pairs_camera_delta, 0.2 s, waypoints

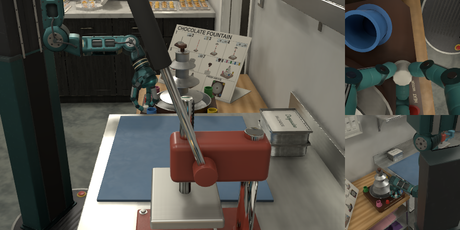R -102 -32 1493, 1 90 43, -75 -27 60, 19, tips 0 -18 152, 15 9 151, -15 9 152. Base. Camera 1458, 0 -90 -43

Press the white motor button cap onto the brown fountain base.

position x=+0 y=-4 z=-2 rotation rx=+0.1 ry=-0.1 rz=+0.5 grip=-14 thumb thumb_x=+0 thumb_y=+15 thumb_z=-7 index index_x=-17 index_y=-11 index_z=-9 middle middle_x=+17 middle_y=-12 middle_z=-10
